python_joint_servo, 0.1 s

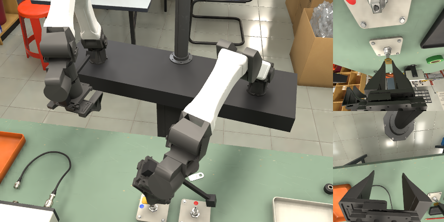R joints 17 20 97 64 87 20, 348 -186 108, -4 5 -100, 6 100 4, 75. L joints 15 55 55 53 55 -61, 563 97 53, 9 -62 -78, 99 15 0, 18. Camera 970 266 792, -68 -22 -70, -30 95 0
right.servo_j([0.297, 0.349, 1.694, 1.125, 1.515, 0.356])
right.gripper.move(0.075)
left.servo_j([0.262, 0.964, 0.954, 0.918, 0.962, -1.065])
left.gripper.move(0.018)

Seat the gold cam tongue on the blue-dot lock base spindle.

left.servo_j([0.262, 0.961, 0.964, 0.911, 0.962, -1.064])
left.gripper.move(0.008)
